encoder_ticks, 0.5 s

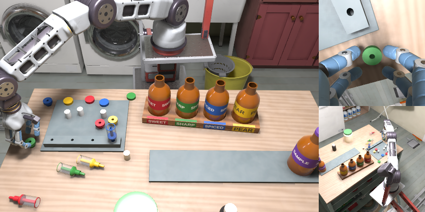R joints 45 63 45 0 72 -23, 827 -540 50, 0 0 -100, 92 -38 0, 32, tips 19 -24 147, 18 24 147, -18 24 147, -18 -24 147. Torso joints 399. Base. Camera 1468 -141 862, -68 6 -73, 8 100 1
2560,2761,2562,2048,2872,1791,32,19,-24,147,18,24,147,-18,24,147,-18,-24,147,399,0,0,2048

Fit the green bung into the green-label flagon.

2560,2775,2572,2048,2847,1790,16,19,-15,147,18,15,147,-18,15,147,-18,-15,147,399,0,0,2048
